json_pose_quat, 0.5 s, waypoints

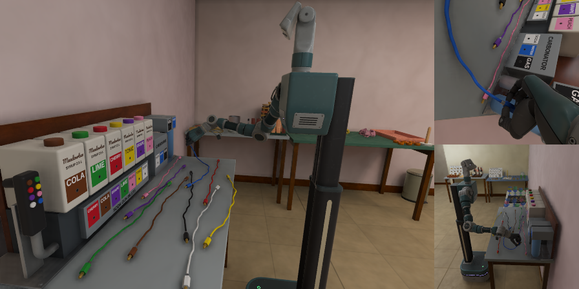R 609 -495 924, 63 -42 -65, 42 89 -17, 4, tips 17 33 106, 18 59 107, 6 45 62, -10 44 56, -22 42 50. Base. Camera 261 977 1290, 11 -97 -23, -99 -12 3
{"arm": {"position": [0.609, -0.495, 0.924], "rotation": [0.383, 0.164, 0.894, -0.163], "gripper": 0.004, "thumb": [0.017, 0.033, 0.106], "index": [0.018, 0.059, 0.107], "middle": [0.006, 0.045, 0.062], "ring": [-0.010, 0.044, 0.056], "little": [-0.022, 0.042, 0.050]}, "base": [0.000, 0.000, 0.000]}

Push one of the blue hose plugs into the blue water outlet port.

{"arm": {"position": [0.589, -0.490, 0.868], "rotation": [0.366, 0.266, 0.884, -0.121], "gripper": 0.000, "thumb": [0.018, 0.038, 0.103], "index": [0.020, 0.051, 0.102], "middle": [0.006, 0.045, 0.063], "ring": [-0.010, 0.043, 0.055], "little": [-0.021, 0.041, 0.051]}}
